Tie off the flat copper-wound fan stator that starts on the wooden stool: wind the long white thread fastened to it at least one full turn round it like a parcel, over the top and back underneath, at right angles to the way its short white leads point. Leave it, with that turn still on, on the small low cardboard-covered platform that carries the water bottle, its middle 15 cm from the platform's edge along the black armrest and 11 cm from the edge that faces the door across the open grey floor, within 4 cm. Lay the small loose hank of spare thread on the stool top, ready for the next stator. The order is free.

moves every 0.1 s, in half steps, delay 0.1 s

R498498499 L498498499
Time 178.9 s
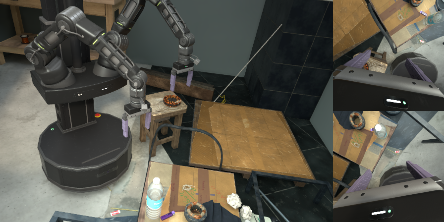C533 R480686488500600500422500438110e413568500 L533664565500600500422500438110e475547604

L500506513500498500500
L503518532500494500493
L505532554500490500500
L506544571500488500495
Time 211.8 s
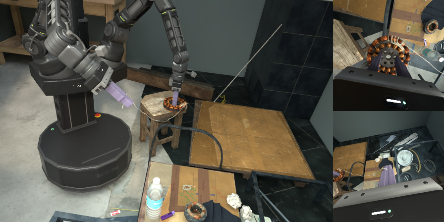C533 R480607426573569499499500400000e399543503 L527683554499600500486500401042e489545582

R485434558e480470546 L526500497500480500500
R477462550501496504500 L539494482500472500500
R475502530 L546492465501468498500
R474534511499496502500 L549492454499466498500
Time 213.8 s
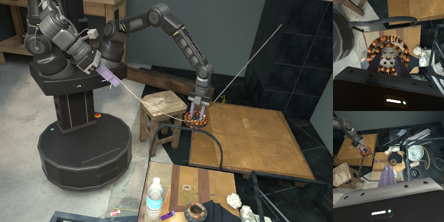C533 R464608455570571509512500401000e380529520 L555687526499600500591501459042e496567556

R490494535501496498500 L501490482499464498500
R494490534 L503488484499464498500
R501488525501496498500 L501490484500464500500
R508488515 L502490486500464500500
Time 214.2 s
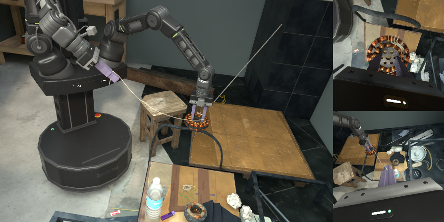C533 R462607462570570510514500401000e373527523 L556687522500600500599500486042e494569553

R508490507500496500500 L502488486500466500500
R505490504501496498500 L502486486500466500500
R499494498501496498500 L502488486501464498500
R493500494501496498500 L502488486501464498500
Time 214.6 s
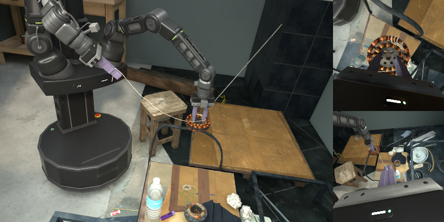C533 R464605464571570512517500402000e374527523 L557686519499600500599501515042e493572550

R485508494501496498500 L500486487500464500500
R476518497 L498484485498466499500
R458538502501498498500 L496484486498468499500
R443554510501498498500 L494482486501472498500
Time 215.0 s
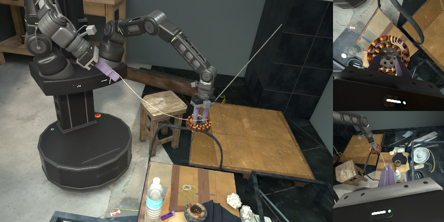C533 R462607463571569514520500402000e373527520 L557686515499600500591501542042e492573547

R441560522501498498500 L493482490501482498500
R450554527 L492484491500492500500
R471532521 L498488499
hold
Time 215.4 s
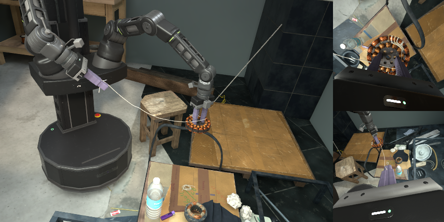C533 R450620466572568516521500402000e365527517 L556684513500600500583500555042e490573545

hold
hold
R498498501
hold
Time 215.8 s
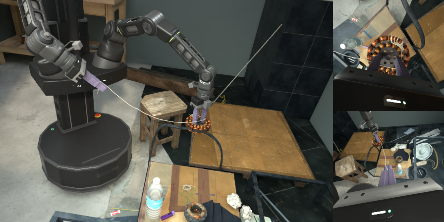C533 R449621467571568516521500402000e365527517 L556684513500600500583500555042e490573545

R496498501
hold
hold
hold
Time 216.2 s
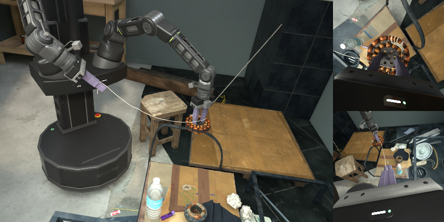C533 R449621467571568516521500402000e365527517 L556684513500600500583500555042e490573545

hold
hold
hold
hold
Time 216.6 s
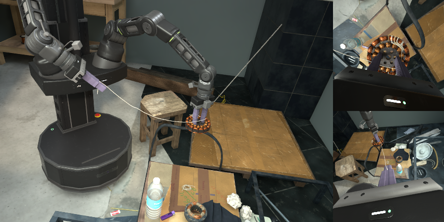C533 R449621467571568516521500402000e365527517 L556684513500600500583500555042e490573545

hold
hold
hold
hold
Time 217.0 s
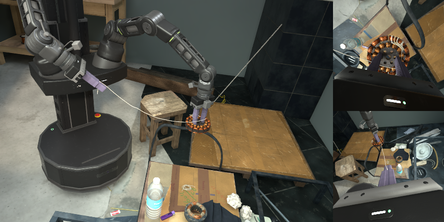C533 R449621467571568516521500402000e365527517 L556684513500600500583500555042e490573545

hold
hold
hold
R478526517 L494486498
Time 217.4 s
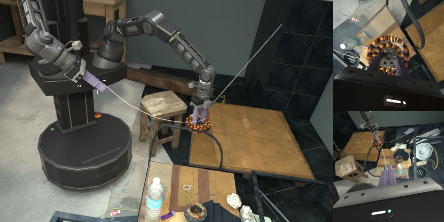C533 R449621467571568516521500402000e365527517 L556684513500600500583500555042e490573545

R459558532 L491484495
R452576536 L489480495500502500500
R454584537500502500500 L487478494
R459592534 L485476494500502500500
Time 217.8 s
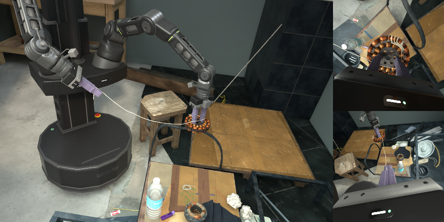C533 R442632472572568516521500402000e362528515 L554683512500600500584500555042e489572545

R462596531499502502500 L484474491498504499500
R467598526499504502500 L484474491498504499500
R472600525e598542443 L483472493500504500500
R474602524498502501500e600560436 L483470493502506501500
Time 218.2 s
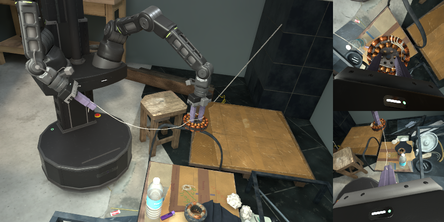C533 R434653479572568514519501402000e374531506 L551679510500600500585500553042e486568545

R479602521498504501500e591576431 L479470492500506500500
R484602520e582588428 L480470490500506500500
R488604519499504502500e572600432 L480468490500506500500
R492604519e562608439 L478470491500508500500
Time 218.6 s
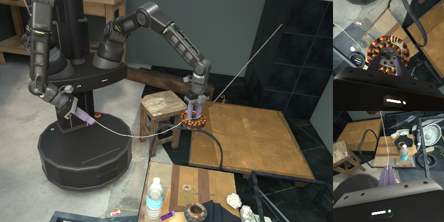C533 R430677484572569512517500401000e395548490 L547674508500600500587500549042e483564545

R494602519498504499500e551614448 L478468491500508500500
R501602519498504499500e541614458 L478468491500508500500
R505604518499504502500e532612468 L476468491500508500500
R511602520499504502500e525610478 L474466488500510500500
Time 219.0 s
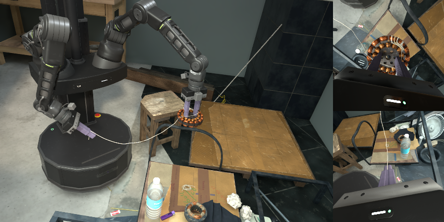C533 R430701488572569510514500401000e406573478 L542670506500600500590500543042e480560545

R517600520e522608490 L472468490499512502500
R525598520499502502500e522600502 L472470490499512502500
R532596526499502502500 L470472489500512500500
R541588537 L464470487500518500500
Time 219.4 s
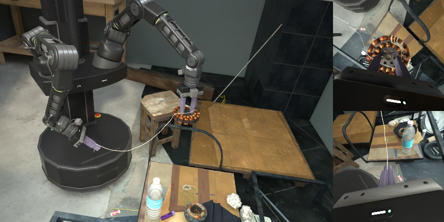C533 R434724493572569509512501401000e411597475 L537664503500600500593500536042e476556546

R547576547498502499500 L459470490500522500500
R548556564 L452472494500528500500
R547538574500500500500 L447472495500534500500
R547524574501500498500e528534539 L447472497500536500500
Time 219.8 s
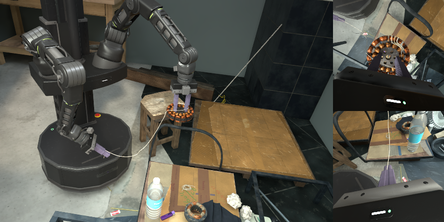C533 R444741503572569508511500401000e415614480 L528660501500600500598500519042e471550548

R549512568 L451474498500536500500
R550502563499500498500 L452476501499536502500
R551498553 L454476501499534502500
R552494542501500498500 L456478502500534500500
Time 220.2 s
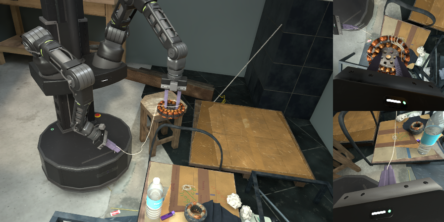C533 R455745519573568508511500401000e421620488 L517656500500600500600500490042e466544553

R555490533501500496500 L458478502500536500500
R555488525 L458478502500536500500
R556484514501500498500 L462478503500536500500
R557482504501500498500 L463480504500536500500
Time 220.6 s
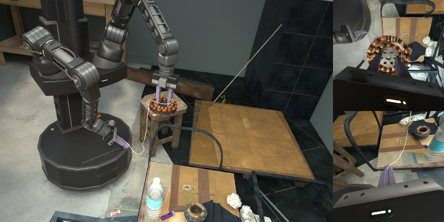C533 R467743526574566508511500401000e424619493 L508653500500600500593500463042e463540557

R556482494 L465482504499536502500
R554482485501500498500 L467482505501536502500
R555482476 L473482507500534500500
R554480466499500498500 L475484507500534500500
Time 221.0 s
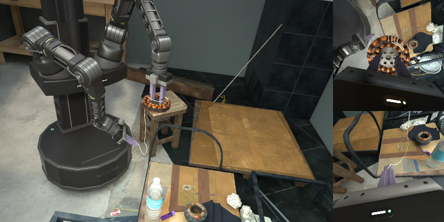C533 R480740525575565508511500401000e426615494 L500651501500600500579500438042e462537562

R552480459 L481484509500536500500
R550482450 L485486508500536500500
R548484443 L489488509500536500500
R539490438500498500500 L491494510500534500500
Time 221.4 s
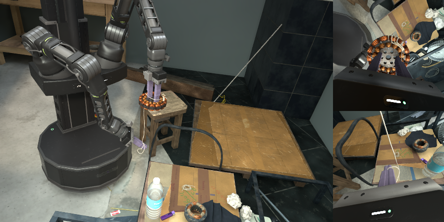C533 R492736516576564508510500401000e426611492 L496649503500600500558500419042e462535566

R531496436 L495500511500534500500
R523502436500498500500 L495506511500536500500
R515506436 L497510512500536500500
R505510435500498500500e478518477 L499514510500536500500
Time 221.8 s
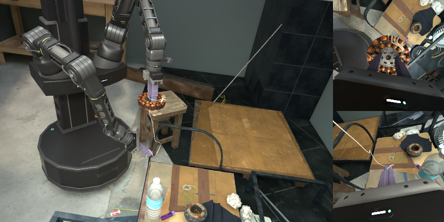C533 R500735502576565509512500401000e422612486 L495651505500600500534500406042e464535568

R498512437 L499518510500536500500
R489514438500498500500 L499522512500534500500
R479516437 L499524510502534501500
R470518439501498498500 L501526511502536501500
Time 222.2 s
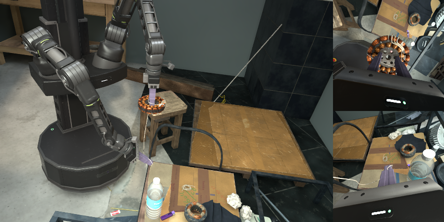C533 R500738488576565510513500401000e416616481 L495657507500600500506500400042e466536567

R463520441501496498500 L503530511500536500500
R454520445500496500500 L505532512500534500500
R447520447 L505536510500534500500
R437520450498498499500 L507538510500536500500
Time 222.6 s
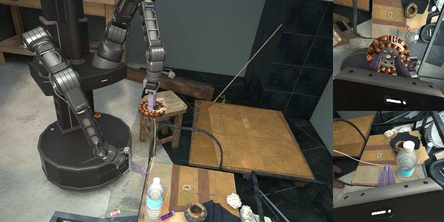C533 R492743474576564512516500401000e409621476 L496666509500600500478500402042e470539564

R428516454498496499500 L507542512500536500500
R417510455 L509546511500534500500
R407506460500498500500 L511550512500534500500
R400502473 L514554510500534500500
